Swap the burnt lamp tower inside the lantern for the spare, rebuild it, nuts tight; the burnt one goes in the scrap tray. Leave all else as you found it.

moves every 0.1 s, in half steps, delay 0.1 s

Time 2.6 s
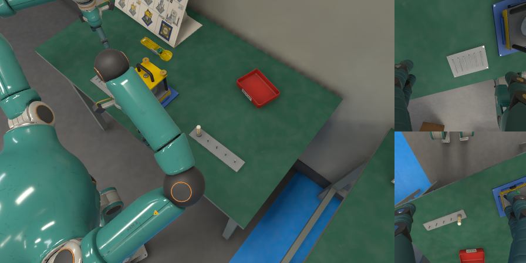C563 R453674348500600500452500588126t500425646i512574647m488574647e489650294 L407692446500600501548501412126t500575645i512426647m488426647e339640416

hold
B502498505
B509492517
B517485532
B525478546
B531473557
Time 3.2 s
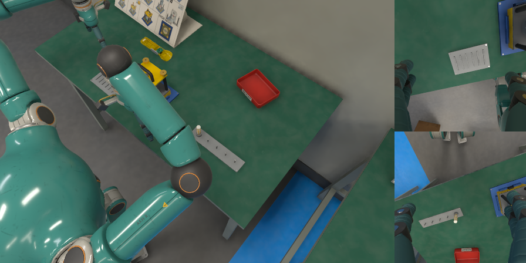C563 R457674354501600500442500582126t500425646i512574647m488574647e497650302 L401692446500600501558501418126t500575645i512426647m488426647e337640411

B534471563
B534471564
B532473560
B528476552
B521481540
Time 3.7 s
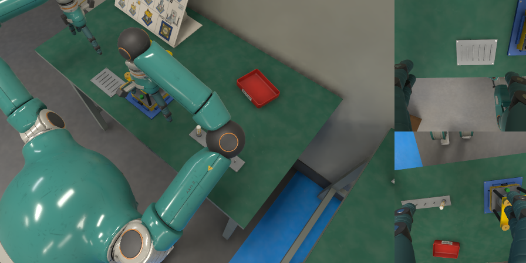C563 R465674367500600500426500567126t500425646i512574647m488574647e515650326 L390692445499600501574501433126t500575645i512426647m488426647e334640395

B512489525
B504496510
hold
hold
hold
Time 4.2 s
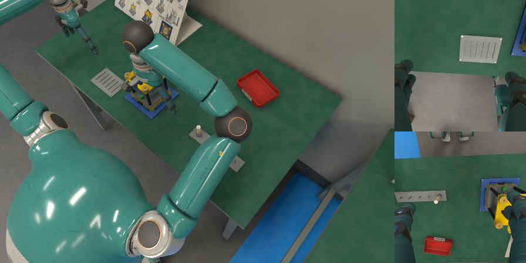C563 R464674369500600500424500565126t500425646i512574647m488574647e518650331 L387692444499600501576501435126t500575645i512426647m488426647e334640392

hold
hold
hold
R510502489e513490484 Lt500495500i500505500m500505500
R524504475e530482464 Lt500491501i500507501m500507501
R543508456e548474436 Lt500491503i500507502m500507502
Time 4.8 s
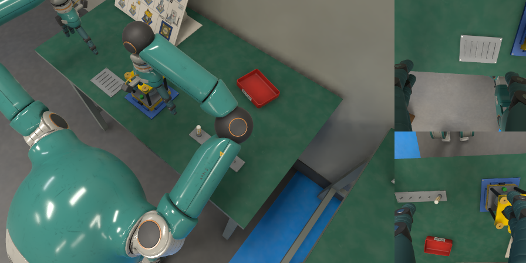C563 R466674367500600500424500565126t500425646i512574647m488574647e521648327 L387692444499600501576501435126t500572646i512429647m488429647e334640392

R557510440e560480420 Lt500499500i500502500m500502500
R565512429e565500419 Lt500499499i500503499m500503499
R570512425e562514420 Lt500500498i500502499m500502499
R570512425 Lt500498499i500503499m500503499
R570512425 Lt500497500i500500499m500500499
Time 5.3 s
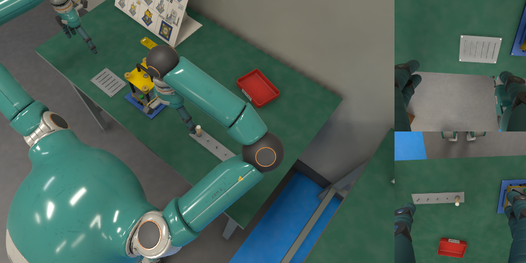C563 R483677350500600501424500565126t500425646i512574647m488574647e538648305 L387692444499600501576501435114t500567646i512435647m488435647e334640392

R572514426 Lt500486503i500511502m500511502
R570514425 Lt500498500i500501500m500501500
R569512427e532522394 Lt500492501i500508501m500508501
R569512427 Lt500506498i500496499m500496499
R569512427
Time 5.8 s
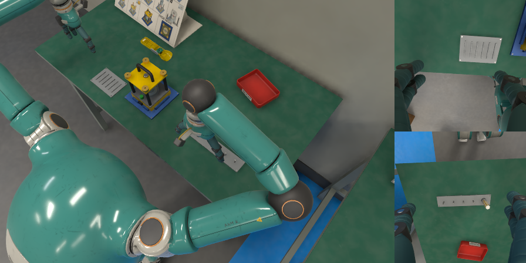C563 R504681327500600501424500565126t500425646i512574647m488574647e548655277 L387692444500600501576501435100t500559647i512442647m488442647e334640392

R570514425500500500500
R570514425
R569512427
R569512427
R569514427
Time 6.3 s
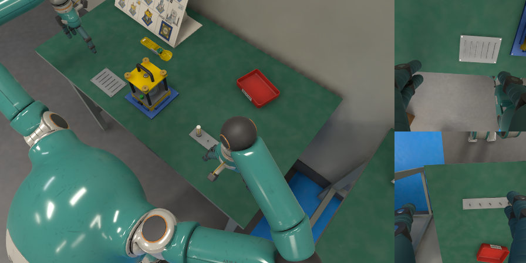C563 R523685307500600501424500565126t500425646i512574647m488574647e544660243 L387692444500600501576501435110t500564646i512437647m488437647e334640392

R569514427
R571512428
R567512429e440496424
R562512434e450500442
R548510448e463500460
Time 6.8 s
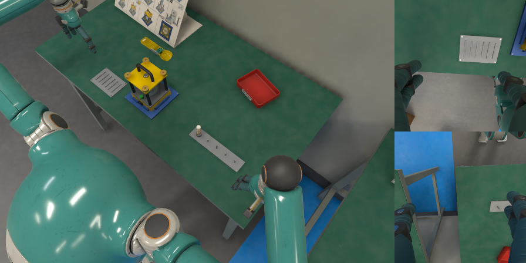C563 R542689287500600500424500565126t500425646i512574647m488574647e528658220 L387692444500600501576501435110t500564646i512437647m488437647e334640392

R531506468
R514502486500500498500
hold
R500500500
hold
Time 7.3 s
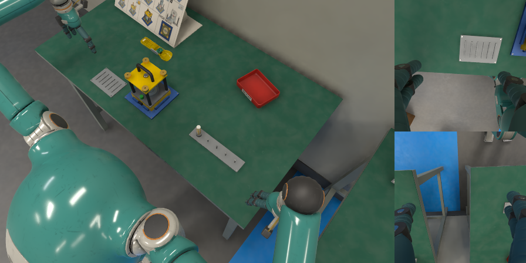C563 R546689283500600500424500565126t500425646i512574647m488574647e525658216 L387692444499600501576501435110t500564646i512437647m488437647e334640392

hold
L502500502
L505500505504504499500
L511500508507510495500
L516500513511516494500
L522500517513520492500e493518509
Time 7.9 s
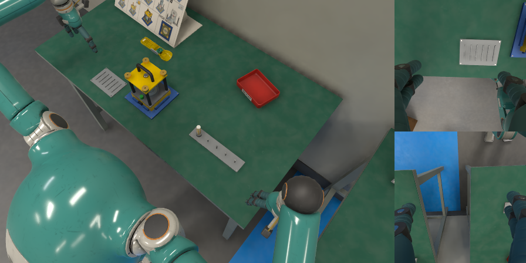C563 R546689283500600500424500565126t500425646i512574647m488574647e525658216 L390692446502600505572502430110t500564646i512437647m488437647e334641393

L531496521518524490500e492524513
L541492524524530489500e492524515
L549488525528536488500e492524515
L559482527532540487500e493528517
L569472526539544485500e495532521
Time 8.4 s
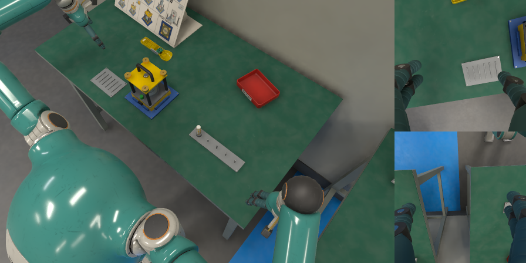C563 R546690283500600500424500565126t500425646i512574647m488574647e525659217 L402690453517595525548514414110t500564646i512437647m488437647e332648397

L581458524545550482500e496534524
L592446518551554481500e502532525
L600432509557558482500e508534527
L611418500567562484500e513536532
L617414491577566487500
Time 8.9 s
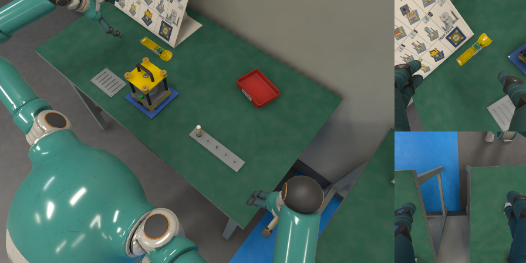C563 R546689283500600500424500565126t500425646i512574647m488574647e525659217 L429672458551570551506556417110t500564646i512437647m488437647e333658405

L611430486582564494500e524530532
L602452483583560502500e522524528
L594470478584556506500e524524526
L591482471586554509500e525522524
L591486461590554507500e527524524
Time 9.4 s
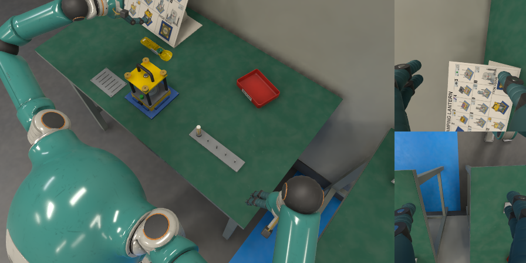C563 R546689283500600500424500565126t500425646i512574647m488574647e525659217 L461658451583526550471596499110t500564646i512437647m488437647e341666414

L589476446595552502500e527526524
L578464437592548491500e529520520
L561444432584544482500e526514516
L545434430576542477500e524516516
L529434427571540472500e522512513
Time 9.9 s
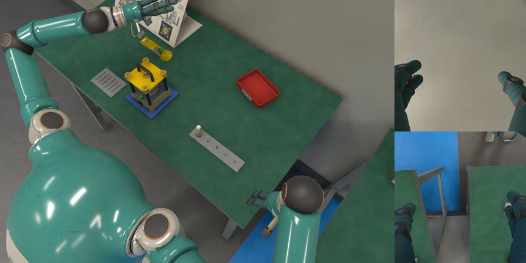C563 R546689283500600500424500565126t500425646i512574647m488574647e525659217 L479644432598486515498564577110t500564646i512437647m488437647e349672420

L517442424567540471500
L508458416566540475500
L499474411566540475500
L493492408566540477500
L487510409568540480500
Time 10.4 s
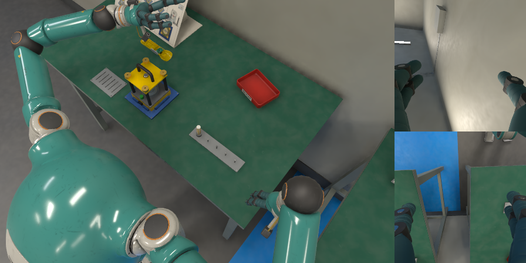C563 R546689283500600500424500565126t500425646i512574647m488574647e525658217 L480636409591472469535511593110t500564646i512437647m488437647e355673423

L481526410571542482500
L478538414573542483500
L477550420575540485500
L476560432578540489500e535484507
L473566448580540492500e536470503
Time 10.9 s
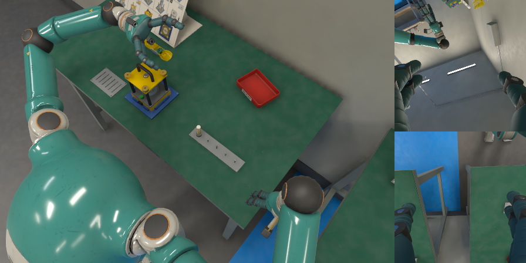C563 R546689283500600500424500565126t500425646i512574647m488574647e525658217 L473651385564505423565443550110t500564646i512437647m488437647e363672426

L475572466579538496500
L476574486579534501500
L477570507576530505500e535466499
L478566523572528509500e533462497
L476558537567526512500e531462494
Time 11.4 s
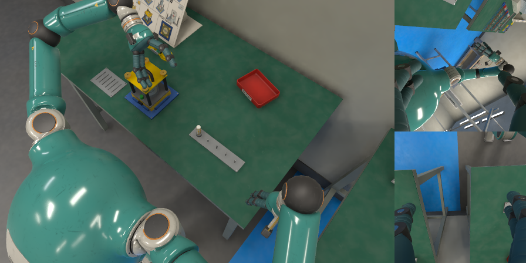C563 R546689283500600500424500565126t500425646i512574647m488574647e525658217 L466669385541557428572432487110t500564646i512437647m488437647e372664426

L477548547563522513500e527468494
L476534553560518515500e525466492
L476522555556516516500
L475512557550512517500
L478504555544508519500
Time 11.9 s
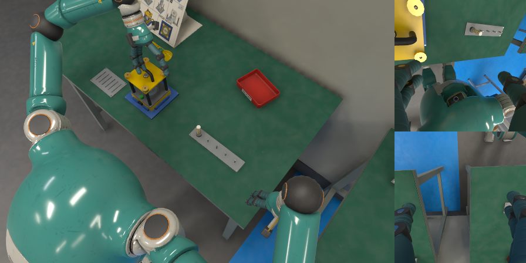C563 R546689283500600500424500565126t500425646i512574647m488574647e525659217 L459679400519591463575462445110t500564646i512437647m488437647e379656424

L478496551540506518500e516472490
L479492545534504515500e512472490
L480488538528502514500
L483488532525502512500
L486488526521502509500
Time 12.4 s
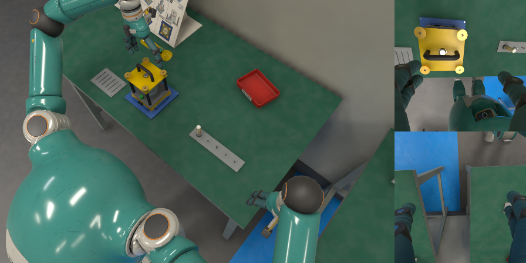C563 R546689283500600500424500565126t500425646i512574647m488574647e525659217 L452676414504600494576493435110t500564646i512437647m488437647e382650422

L489490521515500508500
L492494513509500505500
L495496505
L498498502502500500500
L500500500
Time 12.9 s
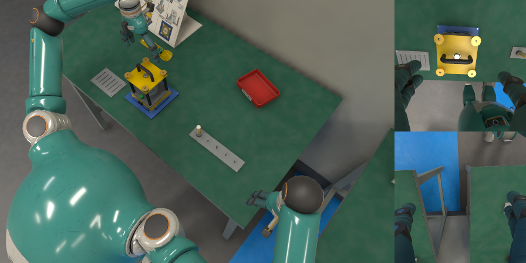C563 R546689283500600500424500565126t500425646i512574647m488574647e525659217 L450674416500600500576500435110t500564646i512437647m488437647e383648421

hold
hold
L506506499500514500500t500492500i500505500m500505500e501492496
L510512499500528500500t500486500i500512500m500512500e501490496
L510516499500534500500e504496499
L510516499500536500500i500511500m500512500e504496499
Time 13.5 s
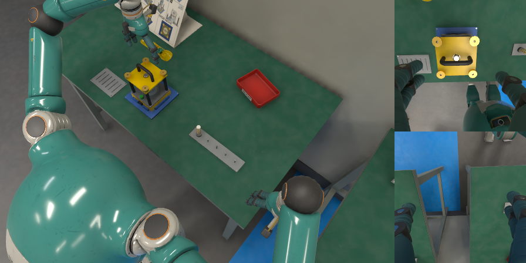C563 R546689283500600500424500565126t500425646i512574647m488574647e525658216 L452676416500600500566500425094t500555646i512444647m488444647e383647420

L510516499502536500500t500497500i500512500m500512500e503494496
L512516498502536500500t500497500i500512500m500512500e504498499
L512518500500536500500t500495500i500512500m500512500
L512516500500536500500t500493500i500512500m500512500
L510516499500536500500t500491500i500512500m500512500
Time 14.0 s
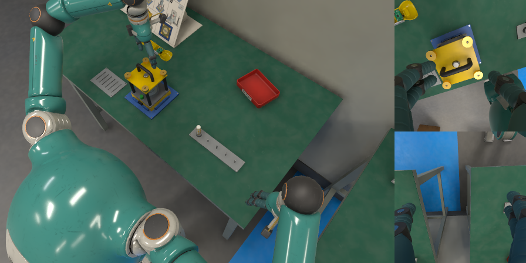C563 R546689283500600500424500565126t500425646i512574647m488574647e525658217 L455681416499600501534501406067t500547646i512462647m488463647e385648421

L510516498500538500500t500491500i500512500m500512500
L512516500500536500500t500490500i500512500m500512500
L512516500500536498500t500488500i500505500m500505500
L510518499500536498500t500488500i500505500m500505500
L510518499502538500500t500488500i500504500m500504500e508504501
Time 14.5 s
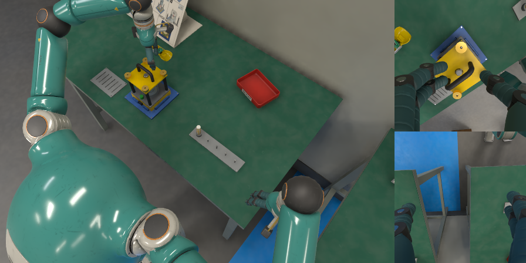C563 R546689283500600500424500565126t500425646i512574647m488574647e525658217 L458686416500600501499501400039t500531646i512475647m488475647e387651422

L510516499502538500500t500497499i500505499m500505499
L512516498500536500500t500488496i500513497m500512497
L512516500500536500500t500497499i500502499m500502499
L510516499500536500500t500487497i500507498m500508498
L508514499500536500500t500501502i500495501m500495501
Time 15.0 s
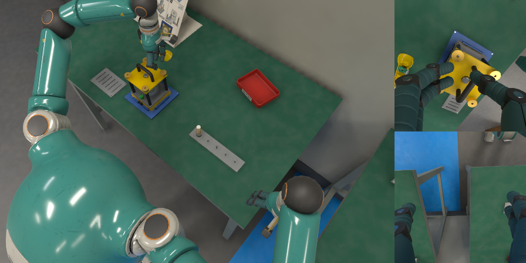C563 R546689283500600500424500565126t500425646i512574647m488574647e525659217 L461690416499600501467501405020t500521644i512484645m488484645e390653423

L508514499500536500500t500502502
L508514499502530500500m500494502
L508520499500522500500i500497501
L506526501500512500500
L504530501
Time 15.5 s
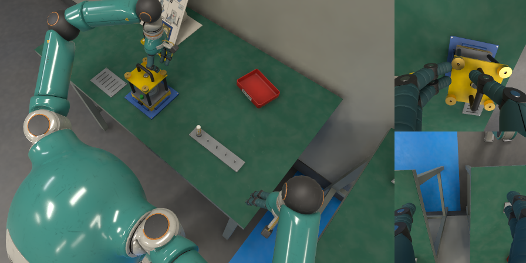C563 R546689283500600500424500565126t500425646i512574647m488574647e525659217 L463695415499600501443501418025t500522646i512480646m488479647e392656424

L502520500
L500508500
hold
hold
hold
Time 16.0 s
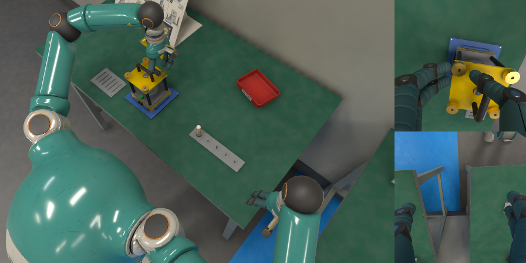C563 R546689283500600500424500565126t500425646i512574647m488574647e525659217 L464698415499600502443501418025t500522646i512479646m488479647e392658424

L498504500
L498508500e494496499
L498510502
L500510500
L500510500
L500510500
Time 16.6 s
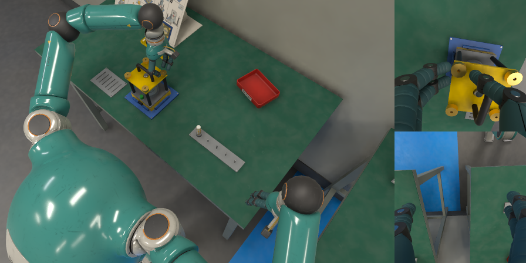C563 R546689283500600500424500565126t500425646i512574647m488574647e525659217 L463701415499600502443501418025t500522646i512479646m488479647e391658424

L500510500
L500510500
L500506500
hold
hold
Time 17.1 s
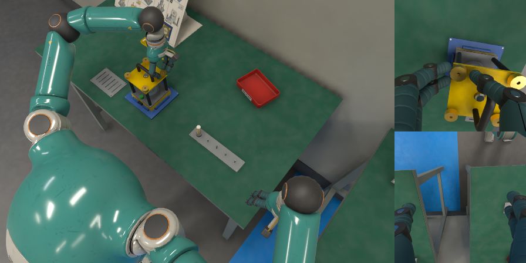C563 R546689283500600500424500565126t500425646i512574647m488574647e525659217 L463703415499600502443501418025t500522646i512479646m488479647e391659425

Lt500496500i500504500m500505500
L502502500t500495500i500505500
Lt500495500m500506500
L500500500500492500500t500495500i500505500m500506500
L500500500500458500500t500498499i500501500m500502499
L502500498500422500500t500492497i500505498m500507497
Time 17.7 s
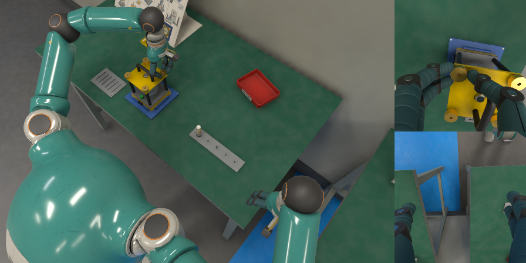C563 R546689283500600500424500565126t500425646i512574647m488574647e525659217 L463703415499600502454501411017t500518646i512484647m488483648e391658425

L502500498500402500500t500485493i500510496m500512495
L502500500500394500500t500481491i500514494m500515494e499486496
L502500500500392500500
L502498500500390500500m500515494
L502498500500390500500e495486495
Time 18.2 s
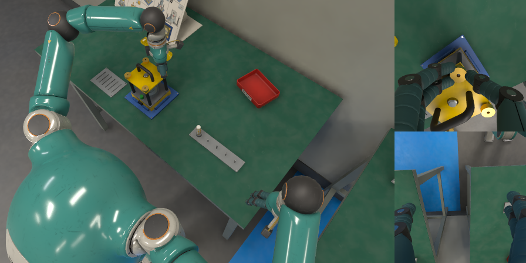C563 R546689283500600500424500565126t500425646i512574647m488574647e525658217 L464703415498600501549502413013t500515645i512485646m488485646e391656424

L502498500500392500500
L502498500500392500500
L500498500500398500500
L500498500500434498500e495488495
hold
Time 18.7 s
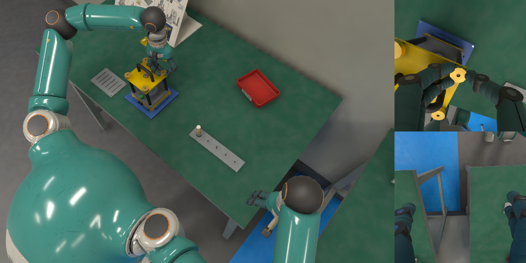C563 R546689283500600500424500565126t500425646i512574647m488574647e525659217 L464703416499600501598501480013t500515645i512485646m488485646e390653423

L500498500
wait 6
Lt500491497i500507498m500508498
Lt500499500i500501500m500501500
Lt500502500i500498500m500499500
L500498500500508500500t500503500i500497500m500497500
L500498500500540500500i500497499
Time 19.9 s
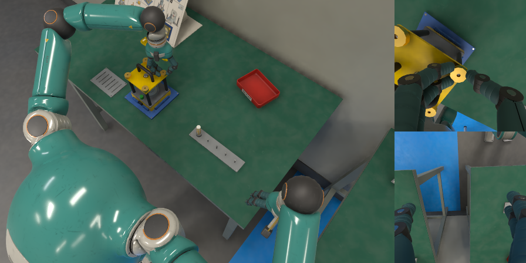C563 R546689283500600500424500565126t500425646i512574647m488574647e525659217 L464703416499600501599501483017t500517645i512483646m488483647e390652422

L498500500500576500500
L498502500500598500500i500499500m500499500
L498502498500606500500m500499499e504506503
L498500498500610500500t500500499
L498498498502610500500
